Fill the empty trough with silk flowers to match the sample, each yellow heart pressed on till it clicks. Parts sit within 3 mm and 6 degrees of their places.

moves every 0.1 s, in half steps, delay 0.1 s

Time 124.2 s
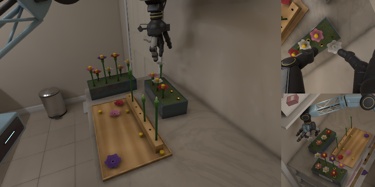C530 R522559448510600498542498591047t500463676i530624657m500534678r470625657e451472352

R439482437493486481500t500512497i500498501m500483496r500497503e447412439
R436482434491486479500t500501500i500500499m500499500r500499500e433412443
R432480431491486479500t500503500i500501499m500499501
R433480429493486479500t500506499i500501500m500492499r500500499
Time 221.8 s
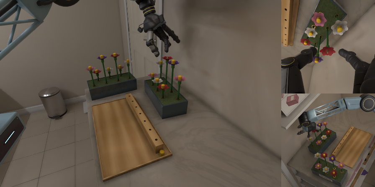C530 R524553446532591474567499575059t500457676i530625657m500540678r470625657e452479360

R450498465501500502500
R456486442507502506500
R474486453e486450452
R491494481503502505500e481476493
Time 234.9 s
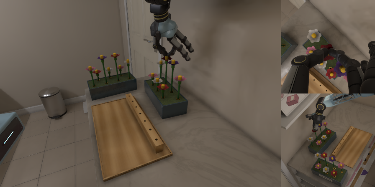C530 R534554437522592533587497451000t500490674i530609669m500509677r470609669e440454339

R501512504t500512495i500496502m500477490r500497502
R499504502t500513495i500496502m500476489r500497502
R500500500t500514494i500497502m500475488r500497501
R500496500
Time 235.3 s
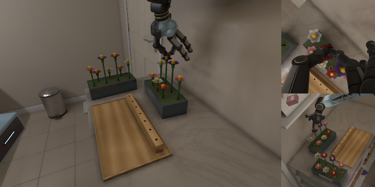C530 R534553437520593532587498452000t500490675i530605671m500509678r470605671e439454339

R500492500t500515493i500497502m500473486r500497501
R499486498r500498501
R499484498t500509496i500503498m500481490r500503498
R500486500t500496499i500514491m500499496r500514491
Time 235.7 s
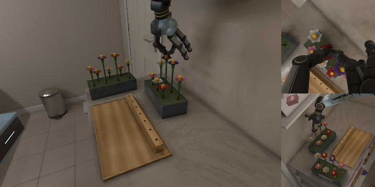C530 R534551437520593532587498452000t500490675i530602673m500508678r470602672e439453339

Rt500486501i500516489m500514500r500519487
Rt500485501i500516489m500516501r500514490
Ri500511491r500509494
Rr500505496
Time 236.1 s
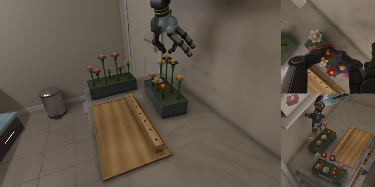C530 R534550437520593532587498452018t500478675i530620661m500520678r470620661e439453339

Rr500504497
hold
Rt500501500m500499500r500501499
Rt500505500m500495500
hold
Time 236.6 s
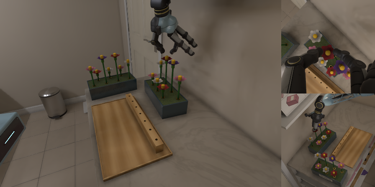C530 R534550437520593532587498452025t500475676i530624657m500523678r470625657e439453339

Rt500505500m500495500
Rt500505500m500494500
Rt500505500m500495500
Rt500505500m500494500
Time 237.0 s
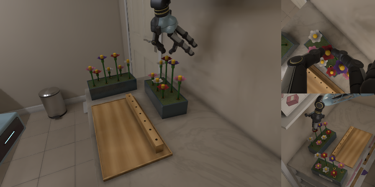C530 R534550437520593532587498452012t500481676i530625657m500516678r470625657e439453339

Rt500505500m500494500
Rt500505500m500494500
Rt500505500m500495499
R501500498t500505500
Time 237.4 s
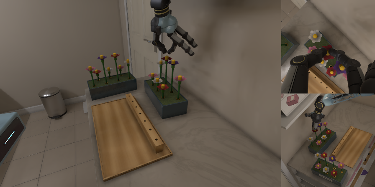C530 R534550437520593532587498452000t500486676i530625657m500509678r470625657e439453339

R500504494t500501500m500497499
R499510487t500502499i500497503m500494498r500497503
R499514487t500502499i500495504r500493506
R500514494i500493506r500493506
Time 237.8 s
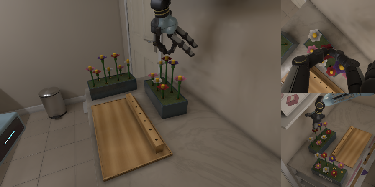C530 R534551435520593532587498452000t500488676i530623658m500508678r470624658e439453338

R501512504i500493506r500494505
R500512508i500494505r500494504
R500514506t500503499i500494504m500494498
R501516504t500504498m500492496r500496502
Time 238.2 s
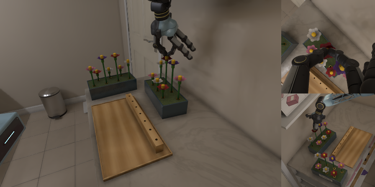C530 R534553436520592532587498452000t500488676i530615665m500508678r470615665e439454339

R501518502i500497502r500497502
hold
Rm500491497
Ri500499501
hold
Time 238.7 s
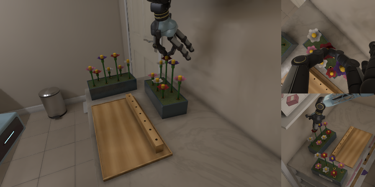C530 R534553436521592532587497452000t500489675i530611668m500508678r470611667e439454339

R500514500
R500510500
R500506500
R500502500
R501496498
R501490498t500504499m500492497
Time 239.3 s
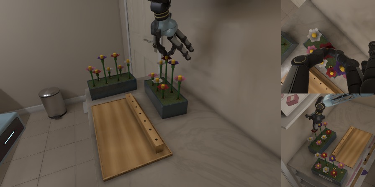C530 R534553436520593532587498452000t500488675i530611668m500507678r470611667e439454339

R500486500t500501499i500502498m500496498r500502499
R500484500t500494500i500508494m500507500r500508494
R500490500t500488500i500513490m500515500r500512491
R501496498t500488501i500511491m500515501r500511491
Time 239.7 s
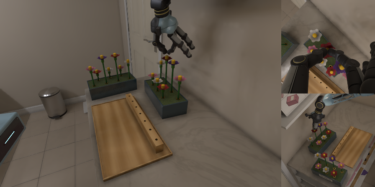C530 R534550436520593532587498452006t500483675i530618662m500513678r470618662e439453338

hold
Rm500505500
hold
R497494495502498499500
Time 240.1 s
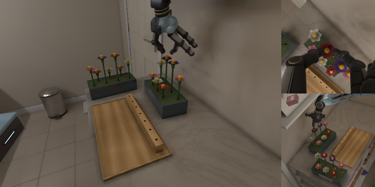C530 R534550436520593532587498452025t500475676i530624657m500523678r470624657e438453338

R495490488505494497500i500501500
R491490479510490494500
R488494476514484494500
R479496478516478496500
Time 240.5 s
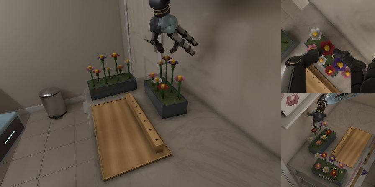C530 R532548433521590539591497458025t500475676i530625657m500524678r470624657e437449331

R471492484516470496500t500499500
R462486495509464498500t500496500m500504500
R457482504504462501500t500492500m500507500
R450488507499462502500t500490499m500510500
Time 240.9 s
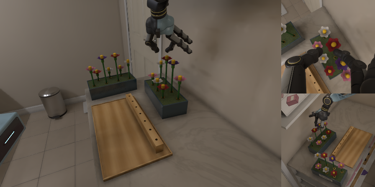C530 R524546432511586549598498482032t500471676i530625657m500527678r470625657e439447321

R444494501495462503500t500488499m500511500
R438500497493462502500t500488500m500512500e507500483
R438504493491464502500t500488500m500512500e506500487
R438508491489464501500t500491500
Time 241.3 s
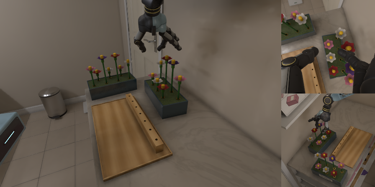C530 R511546431497588547600498510059t500458676i530625657m500541678r470625657e440447317

R438506491488464499500
R442504492488464499500
R448502492487464496500
R452500495487464496500
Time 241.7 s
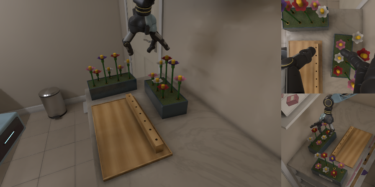C530 R498547429488592536593498536069t500453676i530625657m500545678r470625657e438446318

R453498497487466496500
R459494499487466494500
R463492498488466492500
R466490501488466492500
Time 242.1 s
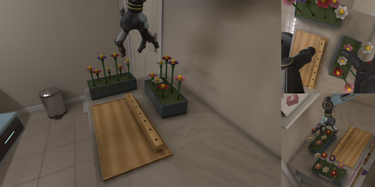C530 R489546428485596524581498559069t500453676i530625657m500545678r470625657e436445321

R470488502488464492500
R476486504490464491500
R480484505490464491500
R482482503492464491500
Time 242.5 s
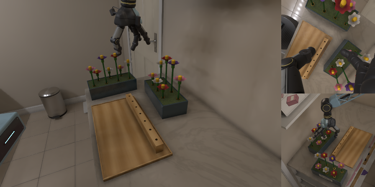C530 R483543429486598512562499579069t500453676i530625657m500545678r470625657e435445324

R486482504493466490500
R488478505494466490500
R488478505494464490500
R493480504494464490500
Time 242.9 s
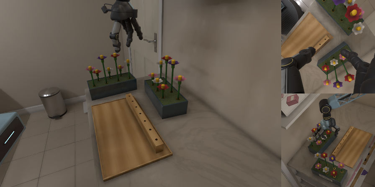C530 R481539430491599505538499592069t500453676i530625657m500545678r470625657e433445326

R492478506495464488500
R490478506496468491500
R493480504498474491500
R498486501498480493500
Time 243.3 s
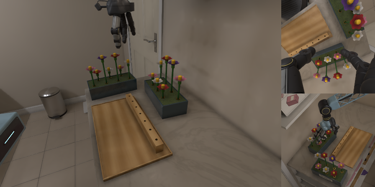C530 R479534431498600501515499599069t500453676i530625657m500545678r470625657e431444327

R496490501499486496500
R498496501499492498500
hold
hold
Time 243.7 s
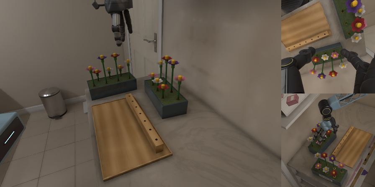C530 R479533431500600500508500600069t500453676i530625657m500545678r470625657e431444328

hold
hold
hold
hold
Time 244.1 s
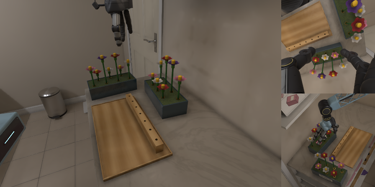C530 R479533431500600500508500600069t500453676i530625657m500545678r470625657e431444328

hold
hold
hold
hold
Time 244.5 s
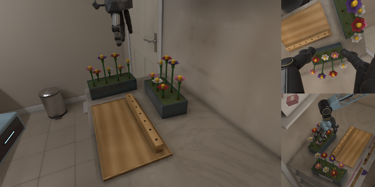C530 R479533431500600500508500600069t500453676i530625657m500545678r470625657e431444328

done
